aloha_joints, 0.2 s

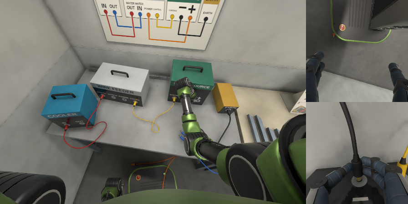R joints 3 17 84 -41 -103 -83, 568 -318 926, 9 -3 -100, 28 96 0, 15, tips 0 -16 144, 12 16 146, -12 17 147. L joints -11 -35 80 7 -85 8, 37 215 653, -2 0 -100, -100 0 2, 126, tips 0 75 145, 12 -74 147, -12 -74 147. Torso joints 729. Base. Head -7 57. Camera 101 -8 1722, 54 -6 -84, -12 -99 0
[-0.193, -0.615, 1.402, 0.124, -1.491, 0.135, 1.00, 0.000, 0.075, 0.145, 0.012, -0.074, 0.147, -0.012, -0.074, 0.147, 0.047, 0.291, 1.465, -0.720, -1.793, -1.456, 0.12, 0.000, -0.016, 0.144, 0.012, 0.016, 0.146, -0.012, 0.017, 0.147, 0.729, 0.000, 0.000, 0.000, -0.119, 1.001]

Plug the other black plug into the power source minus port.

[-0.192, -0.615, 1.402, 0.124, -1.491, 0.135, 1.00, 0.000, 0.075, 0.145, 0.012, -0.074, 0.147, -0.012, -0.074, 0.147, 0.050, 0.315, 1.432, -0.719, -1.788, -1.448, 0.00, 0.000, 0.012, 0.130, 0.012, -0.010, 0.133, -0.012, -0.010, 0.134, 0.730, 0.000, 0.000, 0.000, -0.118, 1.001]
